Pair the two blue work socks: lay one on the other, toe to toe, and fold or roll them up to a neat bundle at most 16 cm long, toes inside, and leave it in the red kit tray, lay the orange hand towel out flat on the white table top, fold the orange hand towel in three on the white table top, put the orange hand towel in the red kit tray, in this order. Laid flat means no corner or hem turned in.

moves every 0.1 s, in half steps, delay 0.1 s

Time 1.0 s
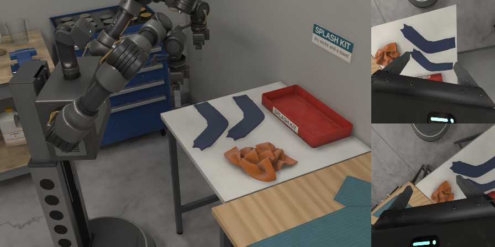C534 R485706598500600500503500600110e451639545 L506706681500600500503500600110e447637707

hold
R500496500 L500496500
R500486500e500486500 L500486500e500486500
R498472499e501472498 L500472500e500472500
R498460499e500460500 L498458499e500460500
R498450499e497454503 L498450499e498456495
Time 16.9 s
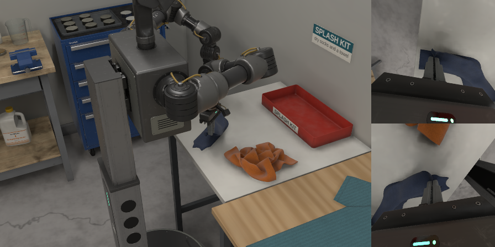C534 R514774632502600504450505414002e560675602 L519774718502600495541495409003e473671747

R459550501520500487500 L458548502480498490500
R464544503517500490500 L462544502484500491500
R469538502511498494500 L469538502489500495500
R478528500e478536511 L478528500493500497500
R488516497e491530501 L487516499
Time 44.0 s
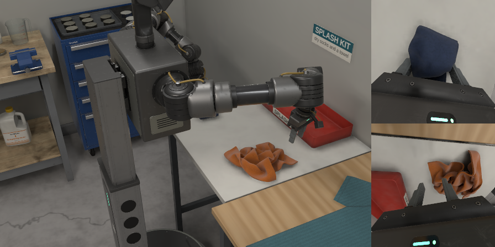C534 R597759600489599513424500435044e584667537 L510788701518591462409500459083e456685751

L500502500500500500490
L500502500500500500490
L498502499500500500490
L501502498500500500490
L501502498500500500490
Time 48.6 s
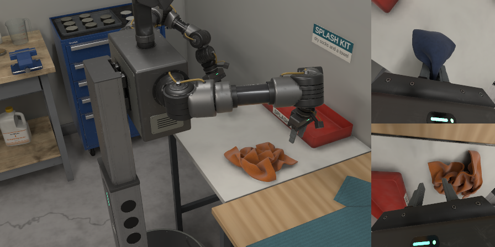C534 R597759600489599513424500435044e584667537 L534768703534590473438500422014e463676750

L581484509501458498500
L582484510501460498500
L582484510501460498500
L582484510501458498500
L582486510501458498500
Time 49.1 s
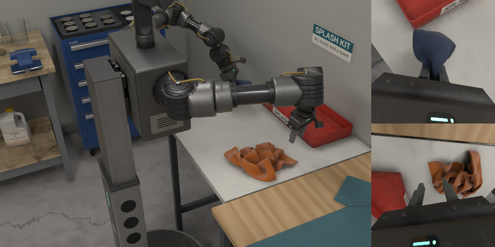C534 R597759600489599513424500435044e584667537 L555764706543589487470501405014e478676745

L587488509501458498500e572496460
L595496511501460498500e581496449
L603502512501460498500
L609508512501460498500
L609510512501460498500
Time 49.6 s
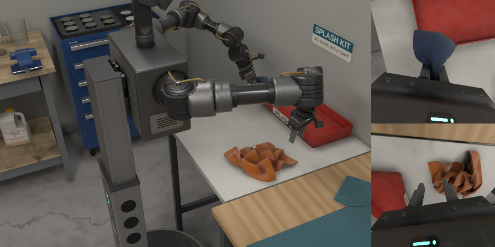C534 R597759600489599513424500435044e584667537 L579763708546589503505500400013e497676733

L608514511501460498500
L599518510501464498500
L579532508501472498500
L552548506502480496500
L526564504
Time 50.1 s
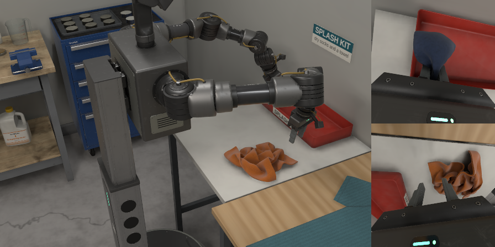C534 R597759599489599513424500435044e584667537 L605767711543589516536500407013e518683710

L507570503503496499500
L498562504
L497550501
L500536500
L498524499
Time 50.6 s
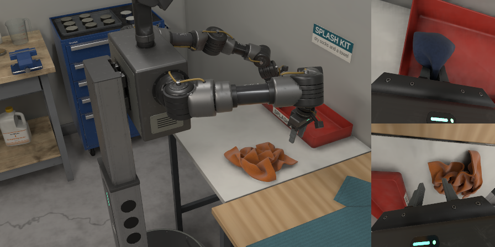C534 R597759600489599513424500435044e584667537 L608783712543588519540500408013e522695699

L500510500
hold
hold
hold
R500500500500500500494 L499500502500500500540
L500500500500500500540
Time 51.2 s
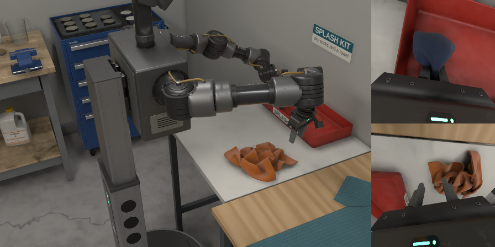C534 R597759600489599513424500435044e584667537 L608786711543588519540500408013e522698697

L500500500500498500540
L498500499500498500540
L498500499500500500532
hold
L500498500
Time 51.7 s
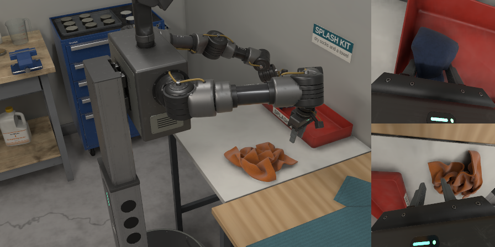C534 R597759600489599513424500435038e584667538 L608786712543588519540500408067e522698697

hold
hold
L500500500
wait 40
L498496499
L498488499
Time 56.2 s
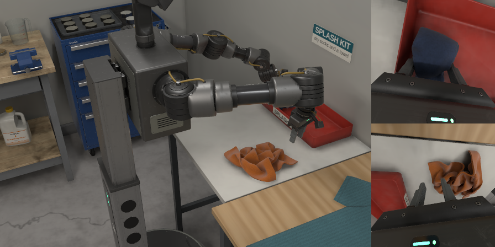C534 R597759600489599513424500435038e584667538 L608786712543588519540500408070e522698697

L494472498
L489454495
L480436492
L470422488
R498500499 L464416477499500502500
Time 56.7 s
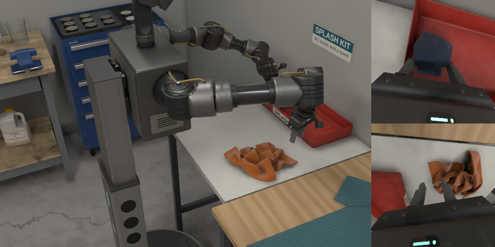C534 R597759600489598513424500435038e584667538 L605775710543588519540500408070e520690705

R498502499 L459424462498504504500
R500508500 L459446440497508507500e492452519
R501512498 L462470418498514510500
R501514498 L463490399497518512500
R500516500 L462500392497518514500
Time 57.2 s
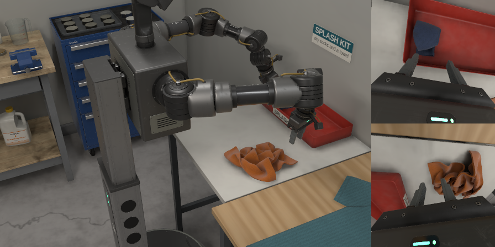C534 R597761599489599513424500435038e584668538 L595761696541590515533501406070e516678713

R500516500 L461502389497518514500
R500516500 L462504387498520514500
R500516500 L461504389498520514500
R500516500 L463502390497520514500
R500516500 L463502390497520514500
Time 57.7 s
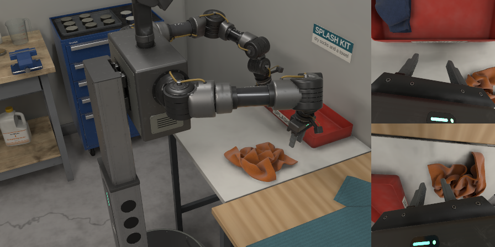C534 R597765600489598513424500435038e584671538 L585761668532594507516502401070e522677704

R500516500 L462504392497520514500
R500518500 L462506396499518513500
R500520500 L464512403498516510500
R500526500 L465522410499514508500
R500532500 L468534424499510508500e516518446
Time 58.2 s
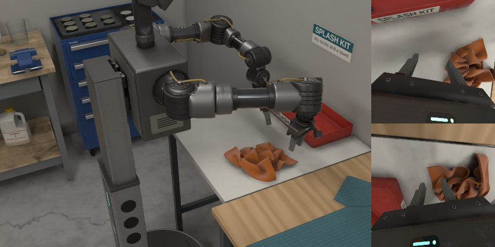C534 R598770600489599513424500435038e584674539 L576763641523597501500501400070e529678690

R498536499 L471540434500508506500
R500536500 L471542439498508506500
R500530500 L476536447498506504500
R500522500 L483526463499504502500
R499510502 L491514479
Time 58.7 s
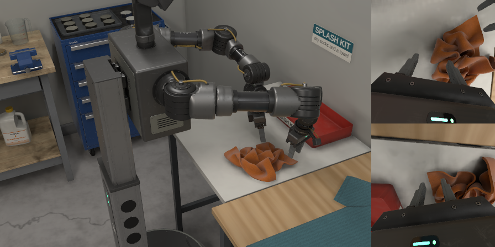C534 R598779599489598513424500435038e584680541 L569773625518598499493500400070e532684677

R497504501 L495506491499502502500
hold
L499500502500500500500
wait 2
L500500500500500500468
hold
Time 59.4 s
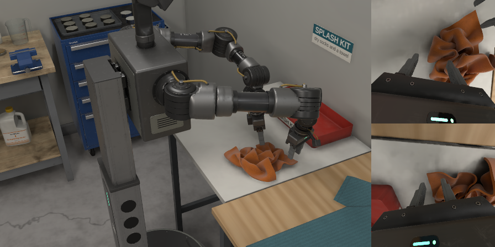C534 R597780599489599513424500435038e584681541 L568774623517598499492500400070e532686675

hold
hold
hold
hold
R500502500
R498510499 L499510502
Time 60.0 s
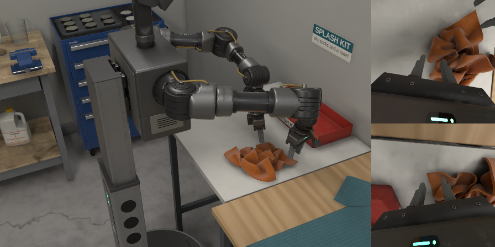C534 R597780600489599513424500435038e584681541 L568774623517598499492500400038e532686675

R496520498 L499524502
R497526497 L499536502
R499526497 L502542501
R499524497 L500544500
R498522499 L500540500
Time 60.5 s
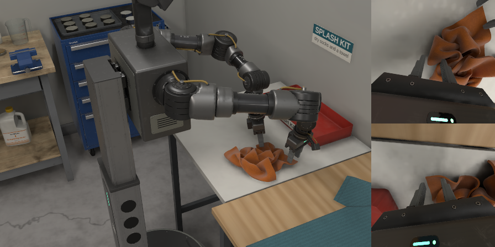C534 R597785599489598513424500435038e583684541 L568781623517599499492500400038e531690674

R499518502 L500532500
R500512500 L500524500
R500506500 L498514499
hold
hold
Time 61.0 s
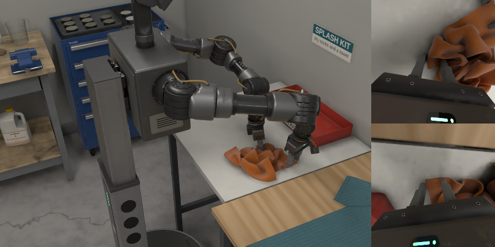C534 R597788599489599513424500435038e583687542 L568787623518598498492500400038e530695673

hold
R502504501500500500490 L497510501502500501462
R502504501500500500490
R501504498500500500490
R501504498502500501490 L500510504
R502504501500500500490
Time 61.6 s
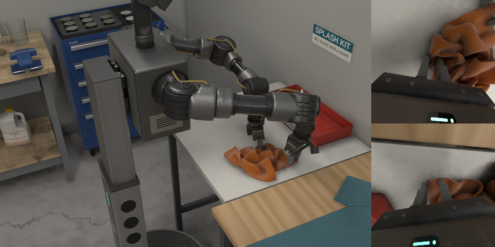C534 R597788599489599513424500435028e583687543 L568787622518598498492499400013e530695673

R502504501500500500490
R504504502500500500491
R502504501500500500491
hold
R502504501500500500495
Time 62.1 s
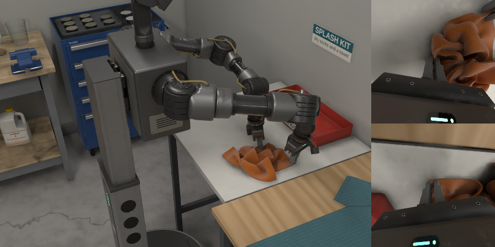C534 R597788599489598513424500435008e583687542 L568787622518598498492499400005e530695673

hold
hold
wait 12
R500492500500502500500 L499498508502506501500
R496476498498504499500 L495482511503512503500
R490450498496506498500e504462484 L491456516503522503500
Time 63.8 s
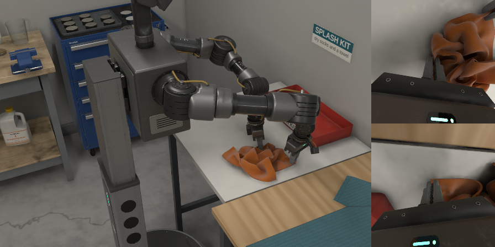C534 R596788599489599513424500435004e583687542 L568787623518598498491500400005e530694674

R482428497496508498500e507448483 L487430516502530505500
R476412495495510496500e506440481 L482414518504536506500
R473410491494512498500e502440479 L478412521504540506500
R471412491494512498500 L477418525504540506500
R469416492494512498500 L475424529504540506500
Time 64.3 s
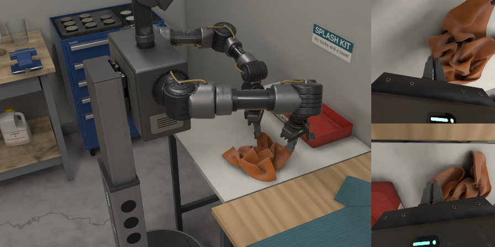C534 R593772598492599511420500440004e584674537 L565772627514599497469502405005e531680681

R467418491494510498500 L472428532504540506500e491414529
R463418491494510498500 L471432534504540506500e488410525
R461418491493512497500e491422501 L469432535505540509500e483418526
R461418489493512497500e485414505 L469432535503542508500e480416522
R463416491494512500500e481408505 L469430535504542506500e476418523
